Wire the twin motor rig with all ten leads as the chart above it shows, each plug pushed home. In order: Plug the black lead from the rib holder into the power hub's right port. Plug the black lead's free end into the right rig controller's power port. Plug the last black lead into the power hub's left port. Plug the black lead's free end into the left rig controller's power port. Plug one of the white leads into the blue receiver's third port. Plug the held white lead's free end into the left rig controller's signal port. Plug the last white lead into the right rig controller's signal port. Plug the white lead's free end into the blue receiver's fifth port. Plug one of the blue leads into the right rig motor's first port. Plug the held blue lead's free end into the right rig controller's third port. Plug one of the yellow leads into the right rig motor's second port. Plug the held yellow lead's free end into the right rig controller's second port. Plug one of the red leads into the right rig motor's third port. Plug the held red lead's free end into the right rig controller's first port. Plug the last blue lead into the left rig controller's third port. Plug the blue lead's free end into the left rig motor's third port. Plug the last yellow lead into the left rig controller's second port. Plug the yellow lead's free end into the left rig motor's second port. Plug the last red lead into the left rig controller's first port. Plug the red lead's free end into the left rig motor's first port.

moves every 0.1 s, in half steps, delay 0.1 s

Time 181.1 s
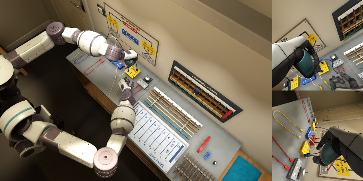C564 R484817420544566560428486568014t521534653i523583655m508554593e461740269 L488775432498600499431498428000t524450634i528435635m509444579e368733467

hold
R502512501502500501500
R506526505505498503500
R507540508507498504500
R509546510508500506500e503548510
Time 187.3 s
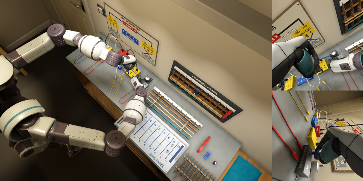C564 R505844442541565564429479567000t520545652i524570654m509555579e468766296 L486796437499600499430499428000t524450634i528435635m509444579e364743473

R507524496
R507524496
R510522497
Rt510537482
R506518498t507536483i508462480
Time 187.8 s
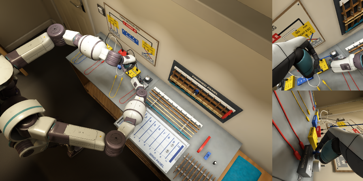C564 R505846442541565564429478567000t519547652i524571655m509555579e467767296 L485796437500600499430499428000t524450634i528435635m509444579e364743473

R502518499
R500510500
R501502502
hold
R502502499
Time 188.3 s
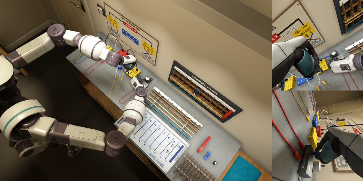C564 R505846442541566564429479567000t518546652i524570654m509555579e468766296 L486797437499600499430499428000t524450634i528435635m509444579e364743473

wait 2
Rt506528488i506471486
Rt502510497i502490497
Rt500499500i500501500
hold
Rt500499500
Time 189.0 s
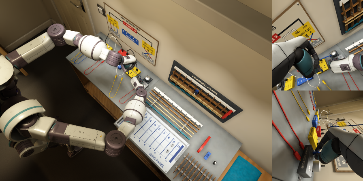C564 R505846442541566563429479567000t518545652i524573655m509555579e468766296 L486796437499600499430499428000t524450634i528435635m509444579e364743473

Ri500500499
Rt501497500i500502500
Rt501492500i499506500m500499503
Rt502489501i498510500m500500505
Rt502493501i499507500m500497507
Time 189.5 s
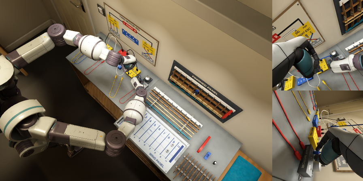C564 R505846442541566563429479567009t519537653i523579655m509555582e468766296 L486796437499600499430499428000t524450634i528435635m509444579e364743473

Rm500499508
Rm500501505
R498498499t501500500m500501505
R489488491i500499500
R480476481m500500503
